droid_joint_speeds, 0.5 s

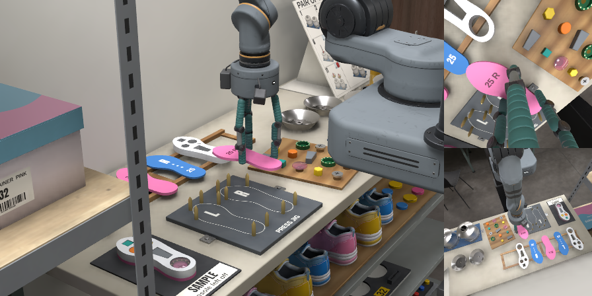R joints 13 -10 40 144 3 -5 3, 441 -47 77, 0 0 -100, -11 -99 0, 68. Torso joints 881. Camera -386 1154 740, 55 -73 -41, -80 -60 -2

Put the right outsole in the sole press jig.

[1.00, -1.95, 0.04, -0.10, -0.36, 0.08, 1.25, 0.50, 0.001]
